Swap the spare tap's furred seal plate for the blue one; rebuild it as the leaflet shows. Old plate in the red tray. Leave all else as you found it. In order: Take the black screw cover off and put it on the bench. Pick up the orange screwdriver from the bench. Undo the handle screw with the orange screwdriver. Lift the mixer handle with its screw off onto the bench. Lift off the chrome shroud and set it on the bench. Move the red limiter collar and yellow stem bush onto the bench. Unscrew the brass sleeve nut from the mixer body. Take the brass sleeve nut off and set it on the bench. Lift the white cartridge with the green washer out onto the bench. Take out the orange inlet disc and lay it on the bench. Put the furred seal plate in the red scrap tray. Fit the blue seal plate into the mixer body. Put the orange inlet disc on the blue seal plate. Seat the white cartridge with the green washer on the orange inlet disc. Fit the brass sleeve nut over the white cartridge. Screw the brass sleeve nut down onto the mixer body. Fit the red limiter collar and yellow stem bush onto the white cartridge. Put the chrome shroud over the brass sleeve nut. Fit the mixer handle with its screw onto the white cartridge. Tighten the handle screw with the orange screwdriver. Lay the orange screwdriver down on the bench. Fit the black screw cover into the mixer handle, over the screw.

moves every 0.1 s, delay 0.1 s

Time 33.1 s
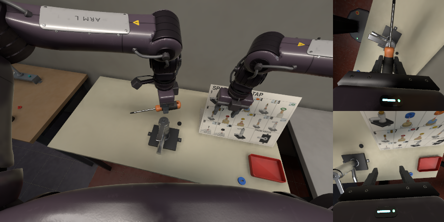C555 R563620328500600500598500479062e614529279 L499609329500600500485500599031e431524305 E500555

hold
hold
L499499498
R499499499 L498499498
R498498499 L497499498
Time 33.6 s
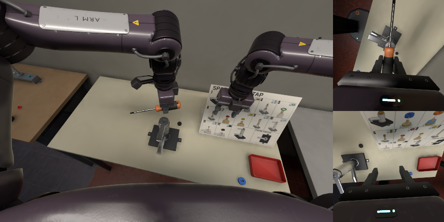C555 R563620328500600500598500479062e614529279 L499609328500600500485500599031e431524305 E500555

hold
R498499499
hold
hold
B502500500
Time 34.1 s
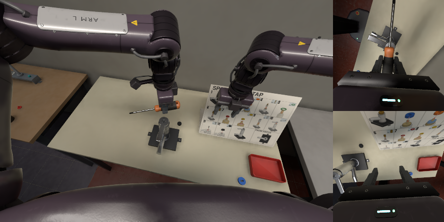C555 R562620328500600500598500479062e614529279 L499609328500600500485500599031e430524305 E500555

B506501501
B507502501
hold
hold
hold
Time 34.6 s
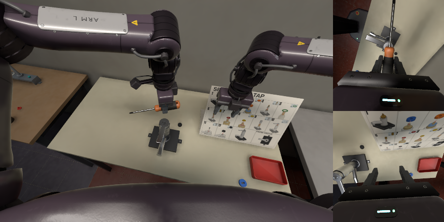C555 R562620328500600499598500479062e613529279 L499609328500600500485500599031e430524304 E500555

hold
hold
hold
hold
hold
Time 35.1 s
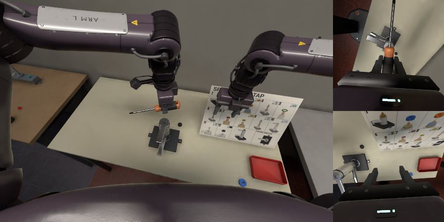C555 R562620328500600500598500479062e613529280 L499609328500600500485500599031e430524305 E500555

hold
hold
L500495498501500494500e486498496
L501493499502500486500e467503492
L501492499504499474500e441519486
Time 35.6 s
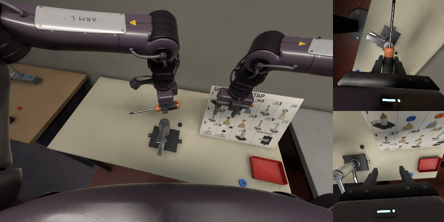C555 R562620328500600500598500479062e613529279 L499608328504600501485500599031e427523304 E500555

L503491499506499464500e421536475
L504489500507500458500e421546463
L505487499507500457500e432550455
L505485499507499457500e444549450
L504484499507499457500e459546452
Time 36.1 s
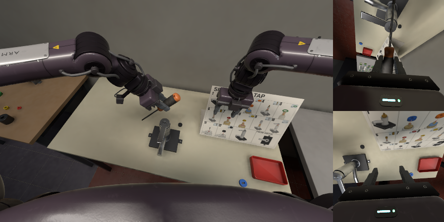C555 R563620328500600500598500479062e614529279 L502603329563577510484500599031e391542288 E500555

L502484499507500457500e473539459
L498484500507499460500e486530473
L495490500506499469500
L495495499504499480500
L498497498502499490500
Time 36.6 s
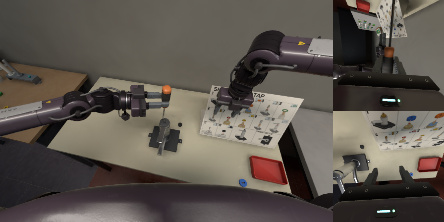C555 R563620328500600500598500479062e614529280 L502596329598514517483500599031e378560270 E500555

L500499498
hold
hold
hold
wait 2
L501499499
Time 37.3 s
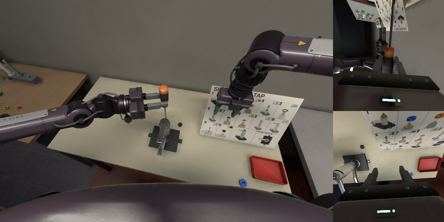C555 R563620328500600500598500479062e614529280 L501595329598505518482500598031e378563269 E500555

hold
L500499499
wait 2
R496491499500499500500
R491481499500497500494
R481470499500495500500e487480505
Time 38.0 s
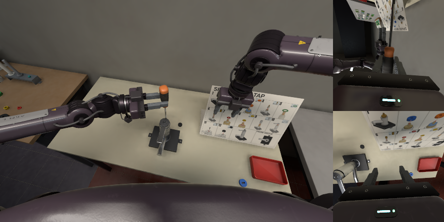C555 R562618328500600500598500479062e614528280 L502595329598505518482500598031e378563269 E500555

R472464498500494500500e479471507
R466462498500494500500e474467507
R463464498500493500500e471468507
R461465499500493500500e467468505
R461466499500493500500e465470503
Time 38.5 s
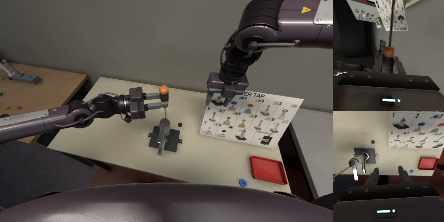C555 R547600328500600500600500491056e603514282 L502595329598505518482500598031e378563269 E500555

R461467499500493500500e467476504
R460468498500494501500e465477502
R459470498500494501500e462477499
R458471498500493500500e461481501
R456474498500493500500e461487503
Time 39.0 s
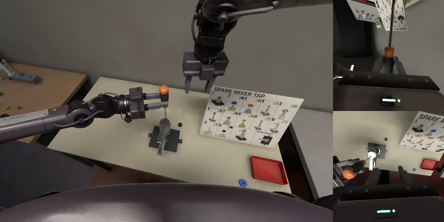C555 R524582328500600500600500503056e584498282 L502595329598505518482500598031e378563269 E500555

R455478499500493501500
R458491499500493501500
R464505499500494500500
R479519499500496500500
R494527499
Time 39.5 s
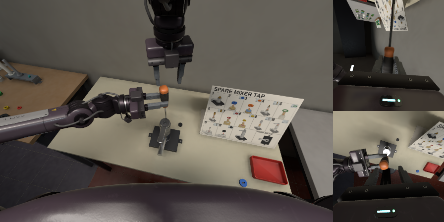C555 R501575328501600500599499516056e564495285 L502595329598505518482500598031e378563270 E500555

R503531498
R504529498
R502521498
R500513498
R500506499
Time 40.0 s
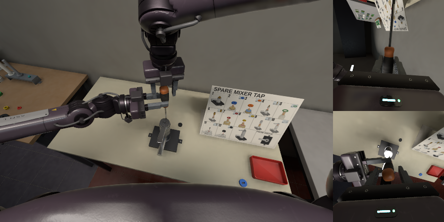C555 R499590328500600500598500518056e564501292 L502595329598505518482500598031e378563269 E500555

hold
hold
R502499498500500500460
R502499498500500500460
R501500498500500500460
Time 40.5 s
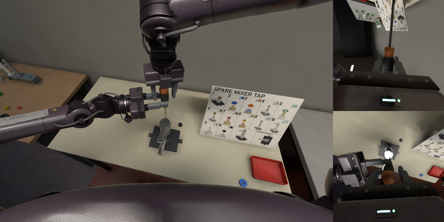C555 R499592328500600500598500518056e564502292 L502595329598505518482500598031e378563269 E500555

hold
hold
R501499499501500501460
R501499499501500501470
hold
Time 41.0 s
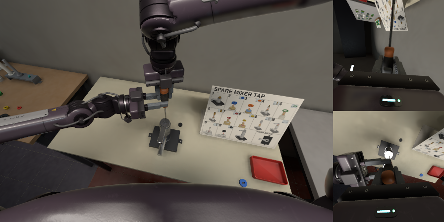C555 R499592328500600500598500517030e565502292 L502595329598505518482500598031e378562269 E500555

R501499499500500500500
hold
hold
hold
hold
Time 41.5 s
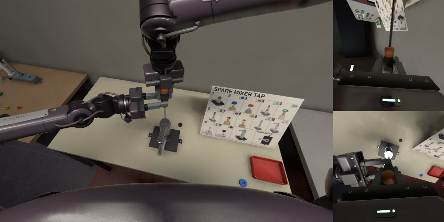C555 R499592328500600500598500517029e564502292 L502595329598505518482500598031e378563269 E500555

L502499499501501500525
hold
L502499498500500500500
hold
R501499498 L501500499
hold
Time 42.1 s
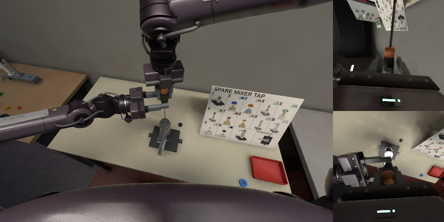C555 R499592328500600500598500517029e564502292 L502595329598505518482500598054e378563269 E500555

L497500498
L489500497
L482503495499500506500
L477508494497500518500
L475512494496500526500
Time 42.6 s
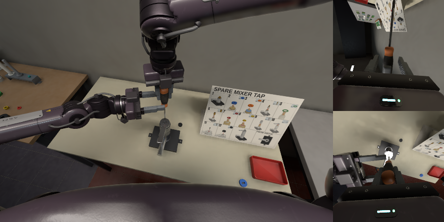C555 R499592328500600500598500517029e564502292 L497596328598508518482500598056e376561265 E500555

L475515494495500529500
L478514495495500527500
L483510496496500521500
L490507497497501513500
L496503498499501506500
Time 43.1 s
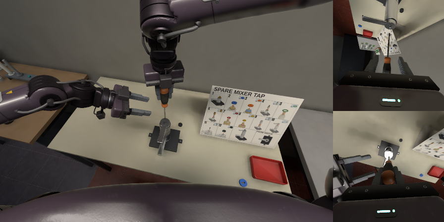C555 R499592328500600500598500517029e564502293 L484603326584553516482500598056e374553260 E500555

L500500499
hold
hold
hold
hold
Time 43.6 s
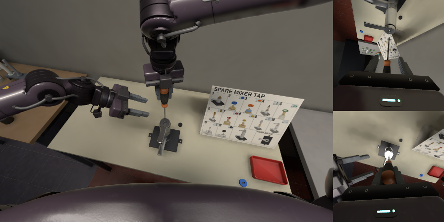C555 R499592328500600500598500517029e564502292 L483604326581557514483500598056e374552261 E500555

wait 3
L502499498
hold
L502499498
hold
hold
R501500499500509500500
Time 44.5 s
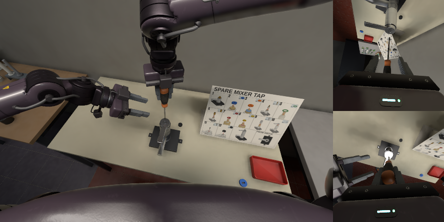C555 R499592328500600500598500517029e564502292 L483604325581557514483500598056e374552261 E500555

R501500499500520500500e499503503
R501500499500533500500
R501501499500544500500
R502502498500550500500e500507506
R502502499500551500500e499502502
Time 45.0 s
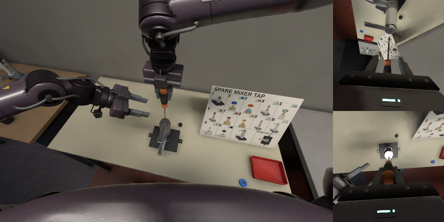C555 R499592328500600500595500470029e565505295 L483604325581557514483500598056e374552261 E500555

R501501498500551500500e498501501
R501501498500552500500e498503502
R501502498500552500500e498502501
R501502499500552500500e498502502
R501501499500552500500e498501502
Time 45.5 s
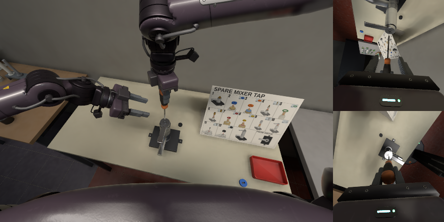C555 R499594328500600500527500404029e565506295 L483604325581557514483500598056e374552261 E500555

R501501498500552500500e499502502
R502502498500551500500e498502501
R502501499500548500500e498502501
R501500499500538500500
R501500498500526500500
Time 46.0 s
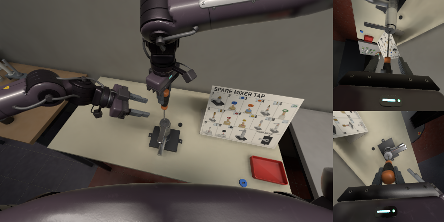C555 R499595328500600500436500423029e565506296 L483604325581557514483500598056e374552261 E500555

R501500498500513500500
hold
hold
hold
hold
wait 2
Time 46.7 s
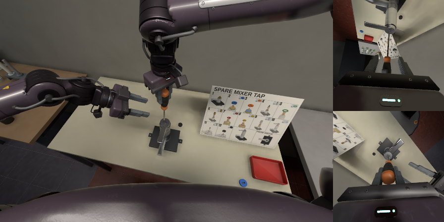C555 R499595328500600499420500440029e566508297 L483604325581557514483500598056e374552261 E500555

hold
R502499499
R503499499
R503500499
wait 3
R502501500
R503504501
